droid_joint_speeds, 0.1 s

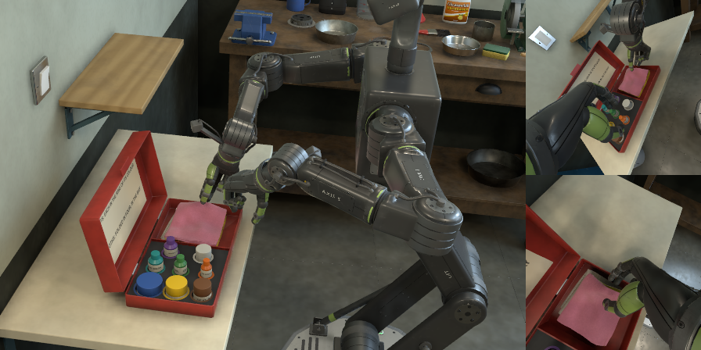R joints 83 -4 -96 83 -114 96 5, 470 97 917, 33 40 -86, 5 -91 -41, 37, tips 14 21 124, 24 73 125, 6 73 125, -10 40 66, -21 39 60. L joints 87 105 -78 130 107 -55 -16, 338 339 1054, 8 -6 -100, -78 62 -10, 40, tips 15 -19 124, 23 -74 125, 6 -75 125, -10 -40 66, -21 -39 60. Torso joints 439. Base. Camera 210 1626 1965, 6 -84 -53, -99 -10 5

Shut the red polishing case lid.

[0.09, 0.10, 0.03, 0.17, 0.05, 0.12, 0.03, 0.60, 0.000, 0.000, 0.000, 0.000, 0.009, 0.000, 0.000, 0.009, 0.000, 0.000, 0.000, 0.000, 0.000, 0.000, 0.000, 0.00, 0.00, 0.00, 0.00, 0.00, 0.00, 0.00, 0.58, 0.000, 0.000, 0.000, 0.000, 0.000, 0.000, 0.000, 0.000, 0.000, 0.000, 0.000, 0.000, 0.000, 0.000, 0.000, 0.000, 0.000, 0.000, 0.00]
